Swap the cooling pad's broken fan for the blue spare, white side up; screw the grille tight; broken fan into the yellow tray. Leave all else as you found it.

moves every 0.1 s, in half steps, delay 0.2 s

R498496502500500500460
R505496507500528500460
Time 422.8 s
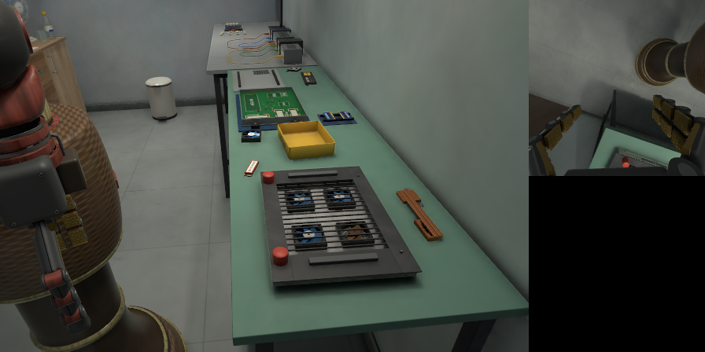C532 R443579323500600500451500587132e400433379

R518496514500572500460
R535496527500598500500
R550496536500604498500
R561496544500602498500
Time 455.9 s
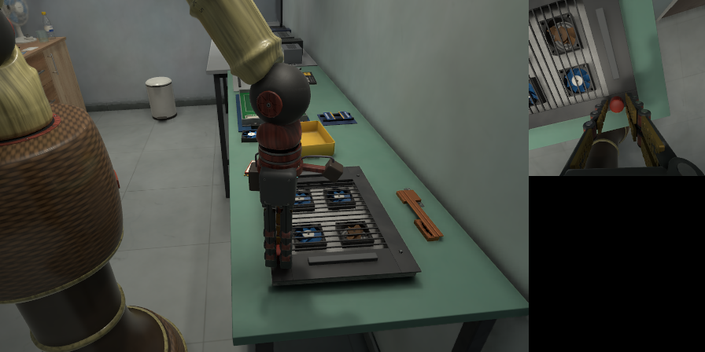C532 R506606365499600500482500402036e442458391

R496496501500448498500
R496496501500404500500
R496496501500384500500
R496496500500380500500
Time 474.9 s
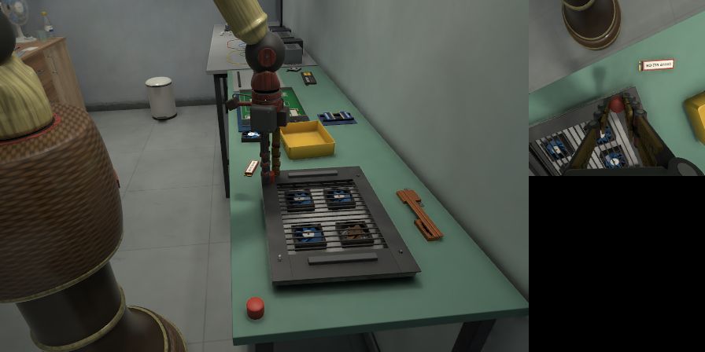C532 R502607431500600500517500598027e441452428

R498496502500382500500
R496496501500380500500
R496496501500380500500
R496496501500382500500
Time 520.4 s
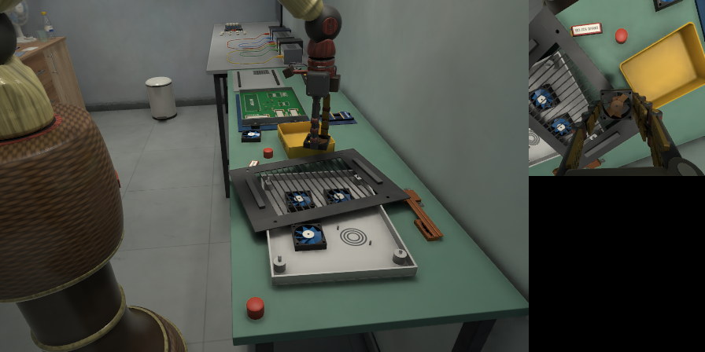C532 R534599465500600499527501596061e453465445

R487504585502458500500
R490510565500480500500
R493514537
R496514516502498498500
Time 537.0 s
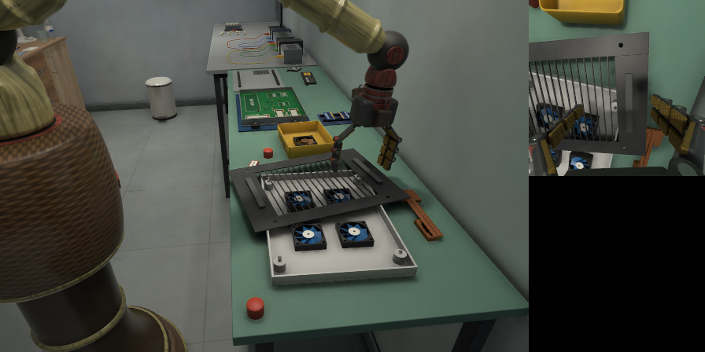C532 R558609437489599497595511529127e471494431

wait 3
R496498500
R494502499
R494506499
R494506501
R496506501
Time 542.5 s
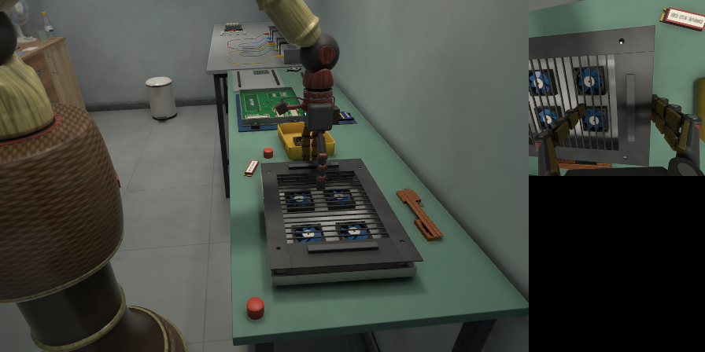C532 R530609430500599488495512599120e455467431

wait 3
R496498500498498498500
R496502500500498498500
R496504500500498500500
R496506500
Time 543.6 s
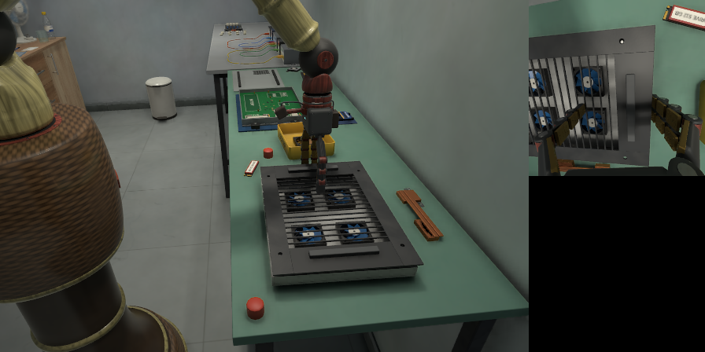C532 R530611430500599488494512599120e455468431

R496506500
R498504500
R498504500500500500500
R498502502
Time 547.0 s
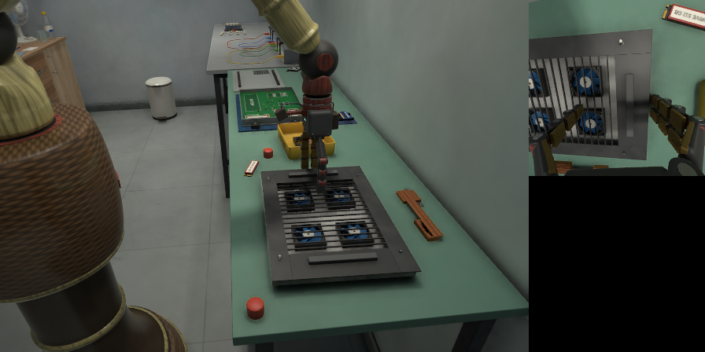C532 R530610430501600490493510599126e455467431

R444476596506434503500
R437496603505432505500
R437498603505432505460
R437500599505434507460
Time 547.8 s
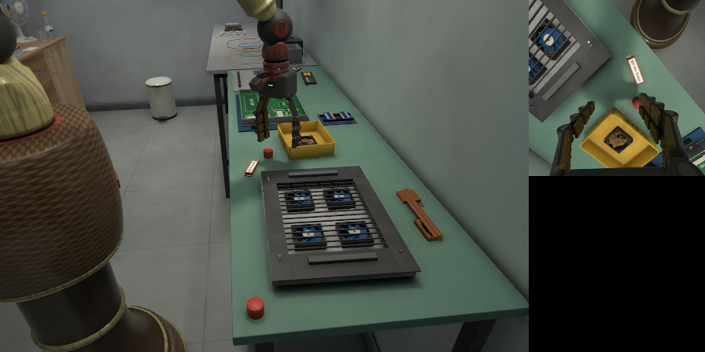C532 R508601467502600498416503554085e440453447

R488512519502466502500
R493508505502484502500
R498500500502496500500
R498496498
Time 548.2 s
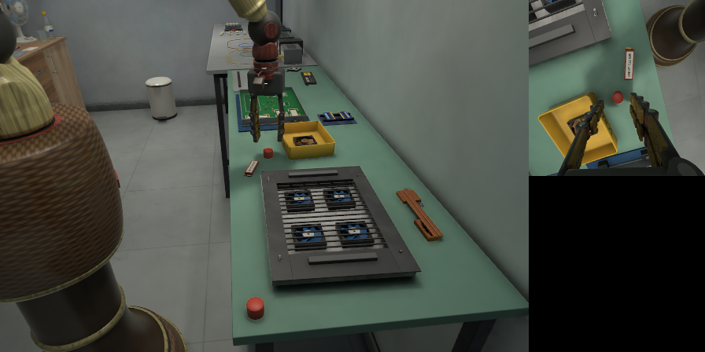C532 R502603476500600499402500517050e439454452

hold
R498498498500500500500
hold
hold
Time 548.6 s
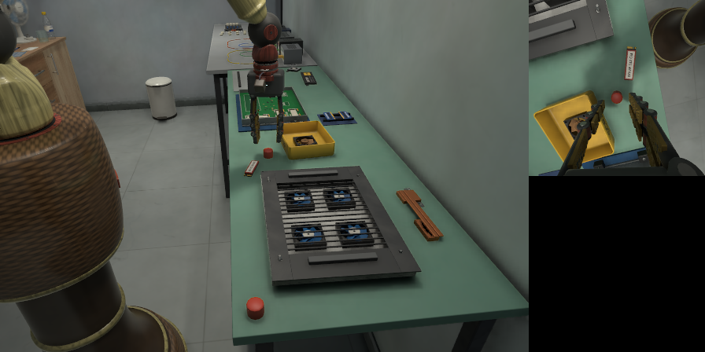C532 R502603477500600500401500515050e439454452

R498496500
hold
hold
hold
hold
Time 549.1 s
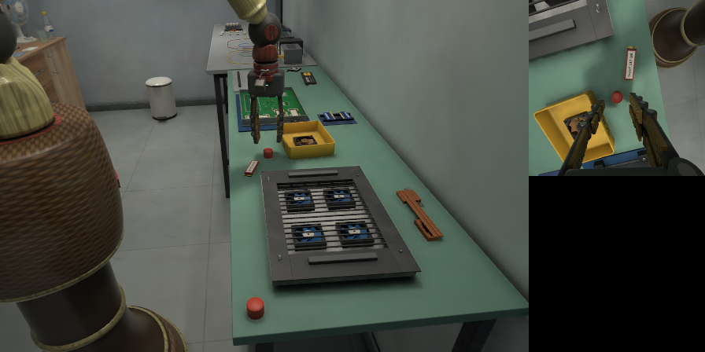C532 R502603477500600500401500515050e439454452

hold
R500498498
R500498496
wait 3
R498514500500500500490
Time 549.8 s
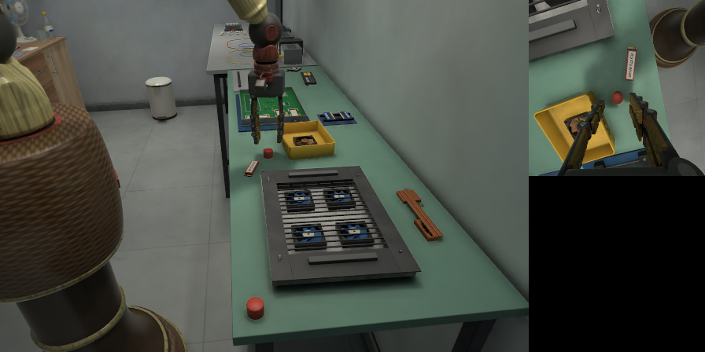C532 R502604476500600500401500515050e439454452

R498532498
R498542498
R498540498
R496530500
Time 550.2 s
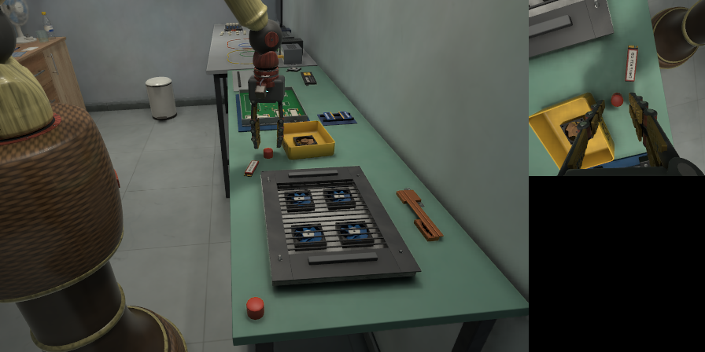C532 R502609476500600500401500515049e441457452

R496516500
R498504498
R498498498
hold
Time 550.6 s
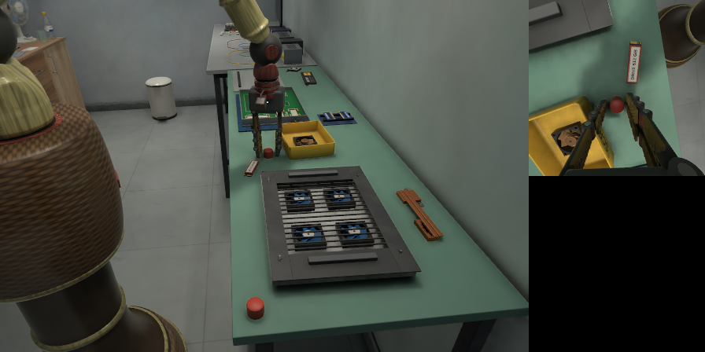C532 R502615476500600500401500515040e444461454

R500496500500500500483
hold
hold
hold
hold
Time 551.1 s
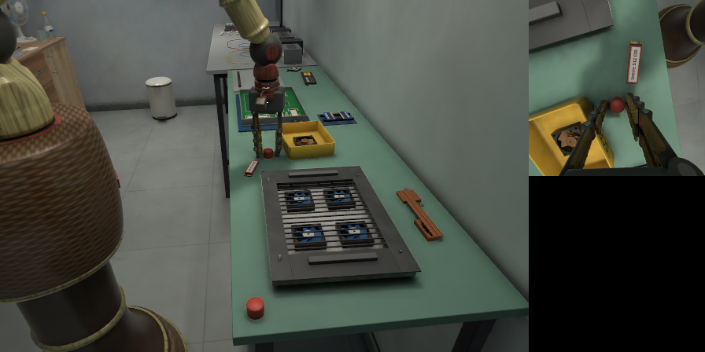C532 R502615476500600500401500515039e444462454

hold
hold
hold
R498476498500472500500
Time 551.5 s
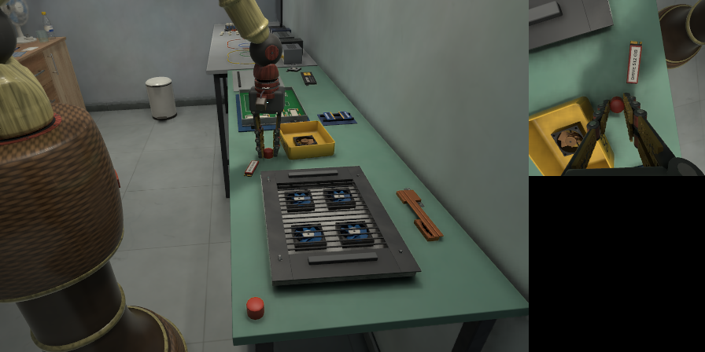C532 R502615476500600500401500515027e444462454

R499454496500444500500
R498430484500434498500
R497424463500434500500
R498440431500432500500
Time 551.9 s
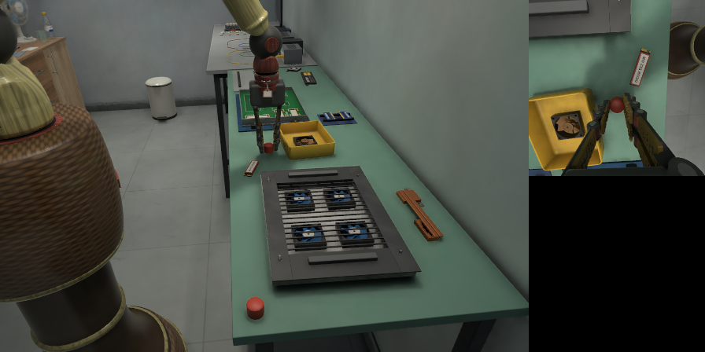C532 R502609476500600500401500488027e442458453

R498470403500432502500
R498490387498434502500
R500496387498434500500
R497500393498432500500
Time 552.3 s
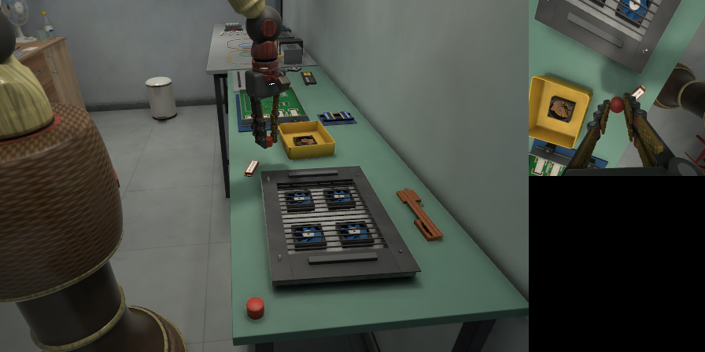C532 R502599460500600501419501441027e437450443

R496502401498432500500
R496508421498432500500
R495516441498436500500
R496518469498450500500
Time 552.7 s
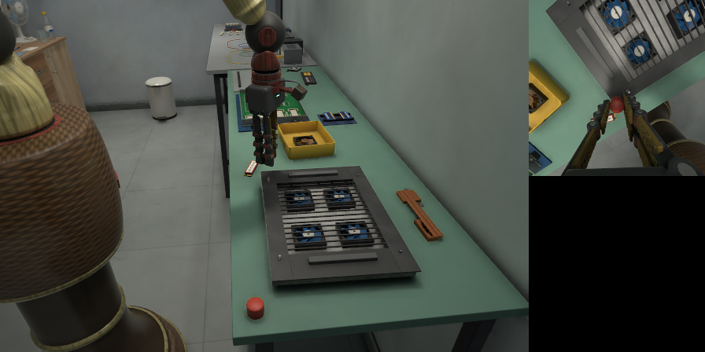C532 R502599437500600501458501409027e437448431

R497516490498466500500
R498508500498482498500
hold
hold
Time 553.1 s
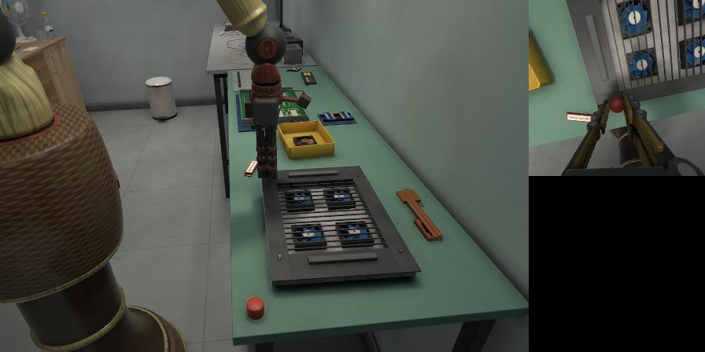C532 R502603431499600500490500401027e439450427

hold
hold
hold
R498496502
R498496504
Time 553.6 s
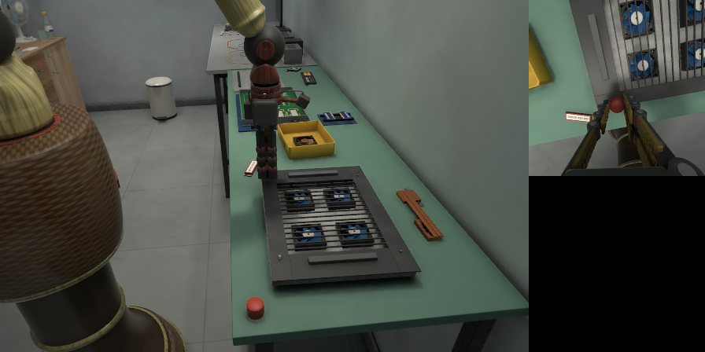C532 R501604431500600500491500400027e439450427

hold
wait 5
R496498500
R496502500
R496504500
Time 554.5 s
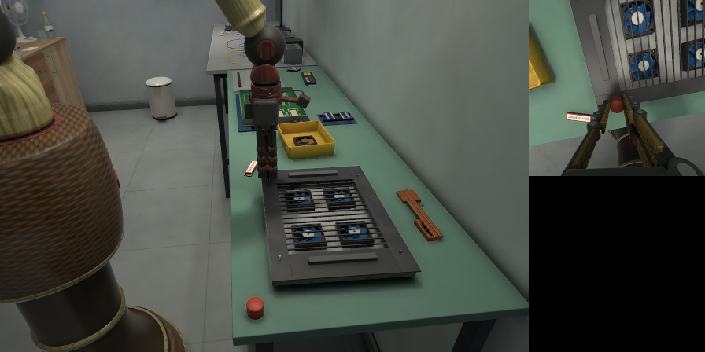C532 R502604431500600500491500400027e439450428

R496506500
R498508500
R498508500
R496506500
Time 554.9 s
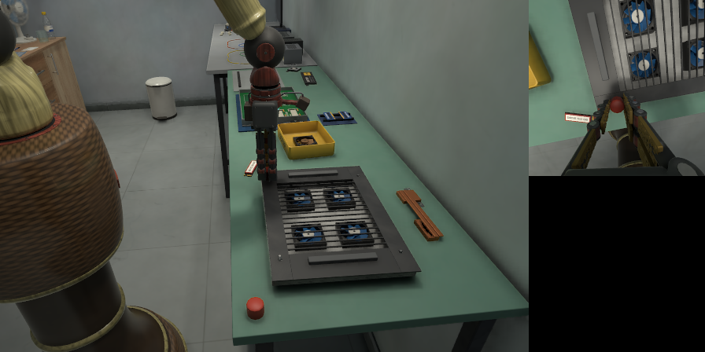C532 R501605431500600500491500400027e440451427

hold
R498498500
hold
hold
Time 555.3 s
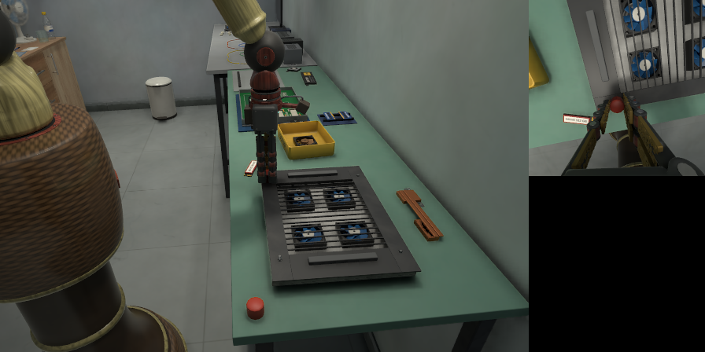C532 R501607431500600500491500400027e441452427

R498498500500550500500
R498498500500600500500
R498498500500618500500
R498498500500620500500
R496498500500620500500
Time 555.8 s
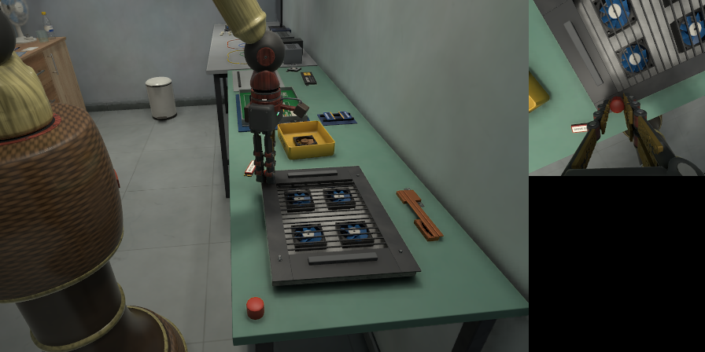C532 R501607431500600500456500410027e441452427

R496498500500618500500
R496498501500618500500
R496498501500620500500
R496498501500620500500
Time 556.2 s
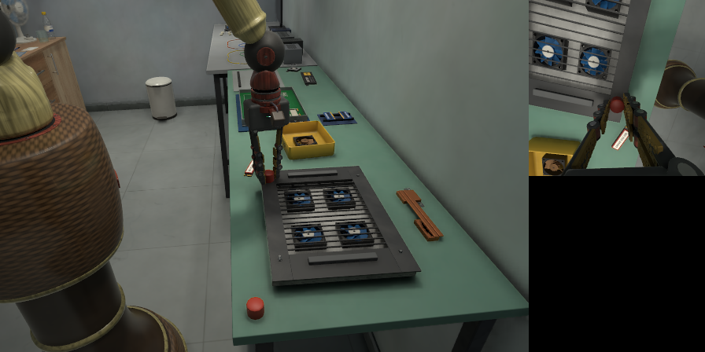C532 R501607431500600500402500479027e441452428

R498498502500618500500
R498498502500618498500
R498498502500620498500
R498498502502620498500
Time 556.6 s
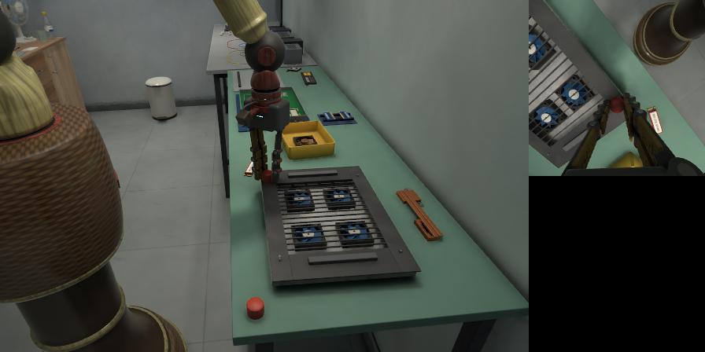C532 R501607431500600499423500563027e441452428

R498498502502620500500
R498498502500620500500
R498498502500618498500
R498498502500618498500
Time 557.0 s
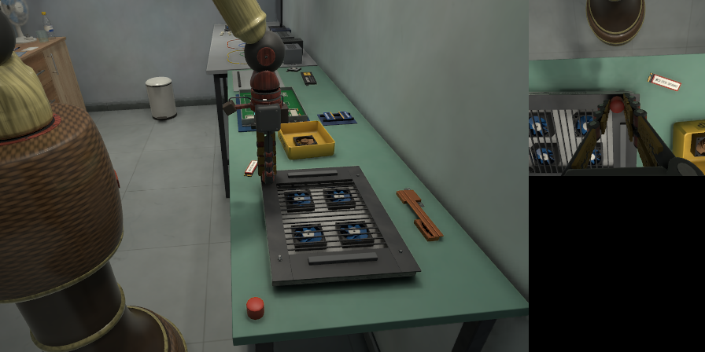C532 R501607431500600500502500600027e441453428

R498498502500620498500
R498496502502620498500
R498496502502620498500
R498496502500620498500
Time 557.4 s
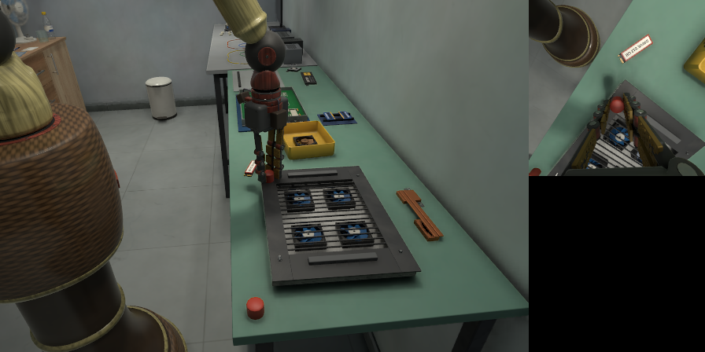C532 R501607431499600499579501561027e441453428

R498496500500620498500
R498496500500618498500
R498496500500618498500
R498496500500618498500
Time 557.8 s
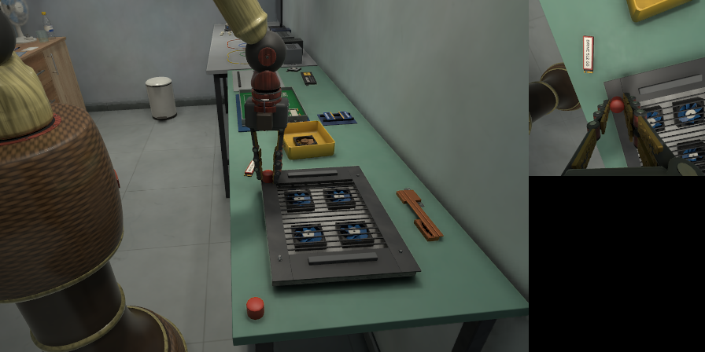C532 R501607431499600500597501475027e441453428

R498496500500614498510
R498496500498584500509
R498496500498548500500
hold
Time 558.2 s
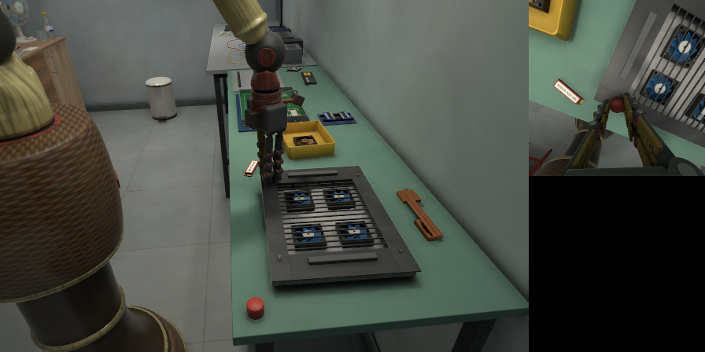C532 R501607431500600501543501410027e441453427

R496496501500494498500
R496496501500448500500
R498496502500404500500
R498498502500384500500
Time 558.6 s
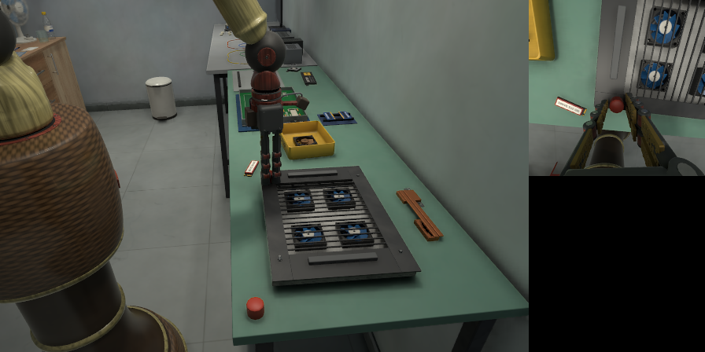C532 R501607431500600500525500403036e440453427

R498498500500382500500
R498496500500380500500
R498496500500380500500
R496496501500382500500
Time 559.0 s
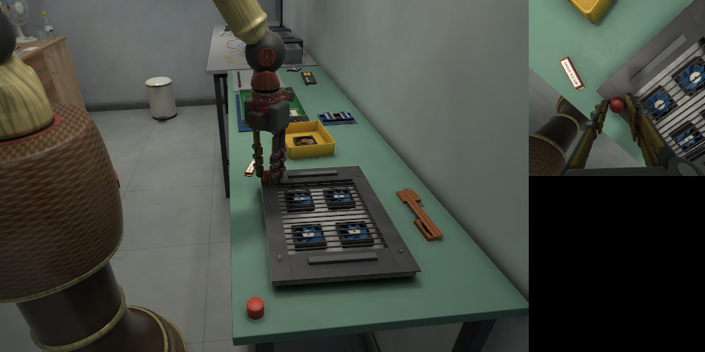C532 R501607431499600500587501450036e441453427

R496496501500382500500
R498496500500380500500
R498496500500380500500
R498498500500382500500
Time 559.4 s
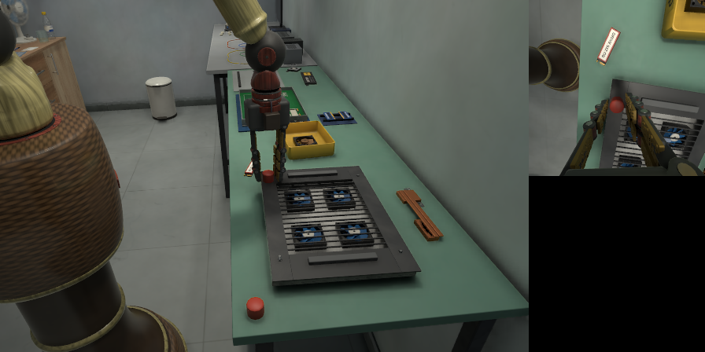C532 R501607431499600500593501537036e440453428

R496498500500382500500
R496496501500380500500
R498496502500380500500
R498496502500382500500
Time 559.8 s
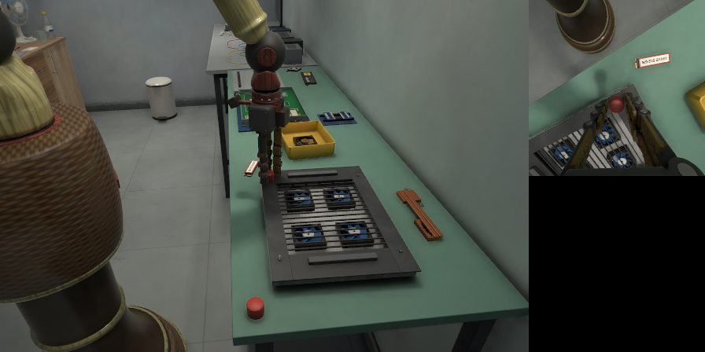C532 R501607431499600500529500596036e441453428

R498496500500382498500
R498496500500380498500
R498496500500380500500
R498496502498382500500
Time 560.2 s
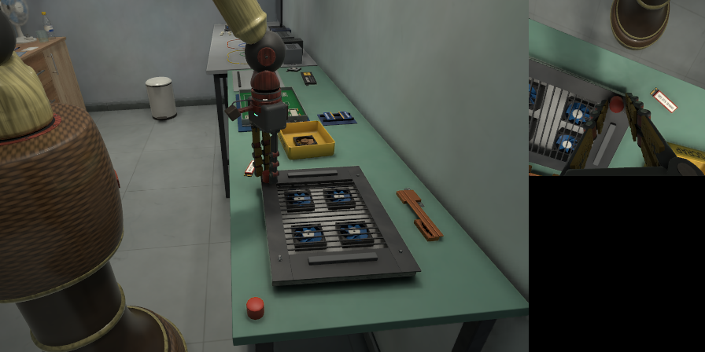C532 R501607431500600500443500582036e440453427

R498498502498382500500
R496498501500380500500
R498496500500380500500
R498496500500382500500
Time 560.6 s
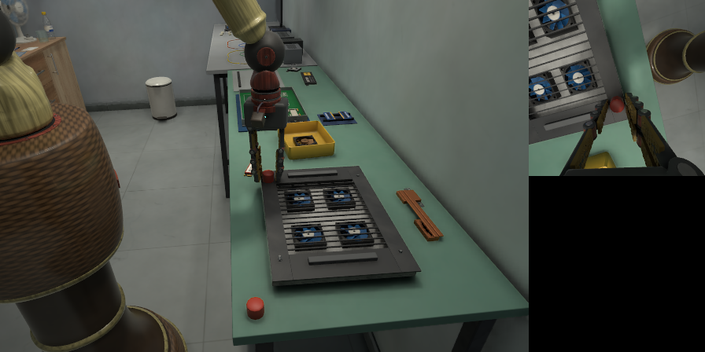C532 R501607431500600500400500506036e440453428

R498496500500382500500
R496496501500380500500
R496496501500386500487
R498496502500420500500
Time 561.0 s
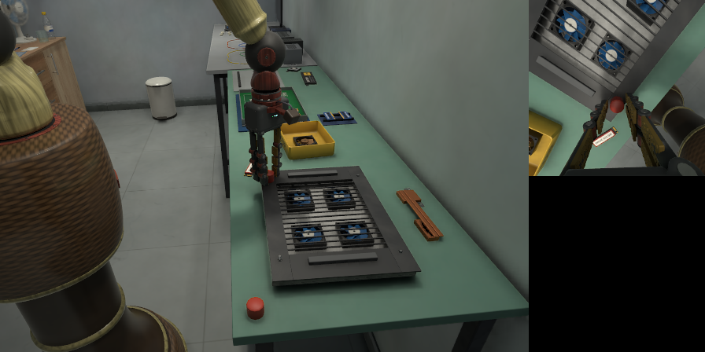C532 R501607431500600500433500426036e440453427

R498496500500456498500
R498496500500482498500
hold
R498496500500500500500
